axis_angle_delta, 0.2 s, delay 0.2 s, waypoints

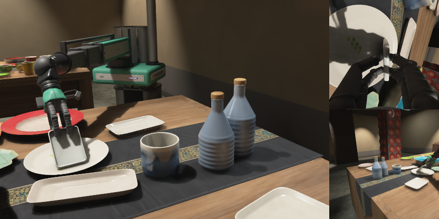R 859 222 839, 43 51 -74, 48 57 67, 0, tips 18 -6 146, 18 8 146, -18 7 146, -18 -7 146. Camera 1539 805 1173, -90 -32 -30, -33 94 -3

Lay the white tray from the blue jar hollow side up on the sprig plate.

position: -0.9 -1.0 -1.4; rotation: -0.75 0.66 -0.10 4.8; gripper: 0.6; thumb: 0.0 -0.5 0.0; index: 0.0 0.4 0.0; middle: 0.0 0.5 0.0; ring: 0.0 -0.5 0.0
